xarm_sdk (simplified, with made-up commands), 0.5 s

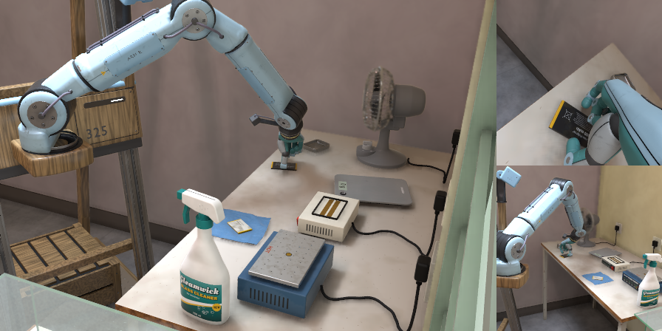R 438 572 8, 0 0 -100, -71 71 0, 33, tips 15 14 109, 16 80 110, 6 44 74, -10 40 66, -22 40 59. Camera 1583 -497 692, -71 58 -40, 62 78 3
arm.set_servo_cartesian([437.9, 571.6, 8.3, 179.8, -0.1, -135.0])
arm.set_gripper_position(291)
arm.move_thumb(15.4, 14.0, 108.7)
arm.move_index(15.9, 79.8, 109.9)
arm.move_middle(6.0, 43.9, 73.9)
arm.move_ring(-10.0, 40.2, 66.0)
arm.move_little(-21.7, 39.5, 59.0)

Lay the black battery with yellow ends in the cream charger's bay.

arm.set_servo_cartesian([437.1, 570.9, -0.5, 179.8, -0.1, -135.1])
arm.set_gripper_position(290)
arm.move_thumb(15.4, 13.9, 108.8)
arm.move_index(15.9, 79.9, 110.0)
arm.move_middle(6.0, 43.9, 73.6)
arm.move_ring(-10.1, 40.1, 65.9)
arm.move_little(-21.5, 39.6, 59.1)
